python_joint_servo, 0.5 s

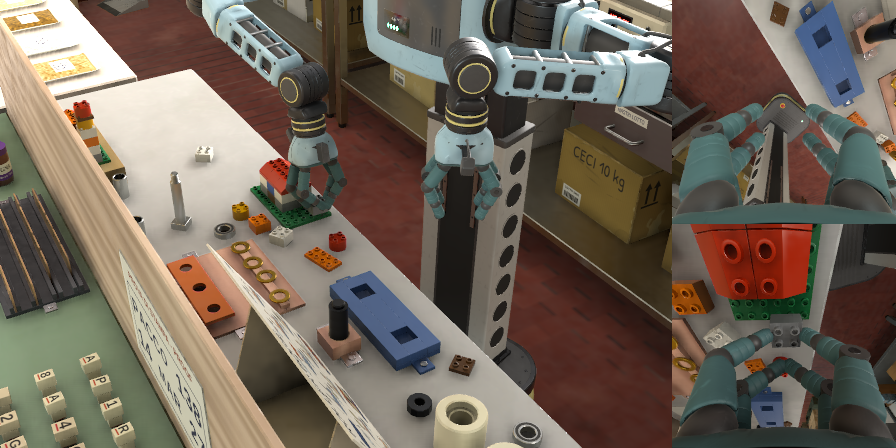R joints 90 25 -110 113 -102 60 106, 376 4 50, 6 20 -98, -96 27 0, 24, tips 18 -18 130, 19 23 131, -19 6 127, -19 -4 126. L joints 91 81 -83 123 -85 97 -7, 384 322 195, 0 0 -100, 65 -76 0, 44, tips 19 30 131, 19 -30 131, -19 -30 131, -19 30 131. Torso joints 755. Base. Camera 1256 957 899, -57 -59 -57, -71 70 -2
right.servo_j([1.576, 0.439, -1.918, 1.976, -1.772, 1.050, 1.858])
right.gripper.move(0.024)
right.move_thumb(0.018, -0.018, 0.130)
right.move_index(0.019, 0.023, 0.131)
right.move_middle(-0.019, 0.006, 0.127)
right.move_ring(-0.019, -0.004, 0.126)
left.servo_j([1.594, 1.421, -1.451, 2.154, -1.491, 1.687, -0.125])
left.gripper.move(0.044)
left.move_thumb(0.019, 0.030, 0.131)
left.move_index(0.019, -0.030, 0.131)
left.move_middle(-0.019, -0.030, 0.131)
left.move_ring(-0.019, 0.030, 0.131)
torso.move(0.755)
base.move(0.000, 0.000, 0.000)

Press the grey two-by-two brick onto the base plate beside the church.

right.servo_j([1.559, 0.479, -1.930, 1.978, -1.757, 1.036, 1.807])
right.gripper.move(0.010)
right.move_thumb(0.018, 0.011, 0.116)
right.move_index(0.019, -0.021, 0.104)
right.move_middle(-0.019, -0.022, 0.107)
right.move_ring(-0.019, 0.021, 0.107)
left.move_thumb(0.019, 0.031, 0.131)
left.move_middle(-0.019, -0.031, 0.131)
left.move_ring(-0.019, 0.031, 0.131)
